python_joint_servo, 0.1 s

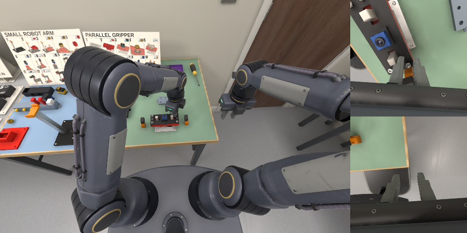R joints 14 1 18 119 -23 62 15, 337 -249 172, 0 0 -100, 0 -100 0, 32. L joints -50 48 -23 94 0 51 94, 429 -34 80, 0 0 -100, 89 -47 0, 16. Torso joints 431. Base. Head -4 58. Camera 41 -6 670, 53 -4 -85, -7 -100 0
right.servo_j([0.245, 0.021, 0.309, 2.086, -0.408, 1.091, 0.261])
right.gripper.move(0.032)
left.servo_j([-0.872, 0.842, -0.403, 1.644, 0.008, 0.888, 1.648])
left.gripper.move(0.016)
torso.move(0.431)
base.move(0.000, 0.000, 0.000)
head.move(-0.071, 1.014)

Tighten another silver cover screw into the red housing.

left.servo_j([-0.872, 0.841, -0.404, 1.644, 0.007, 0.891, 1.648])
left.gripper.move(0.007)
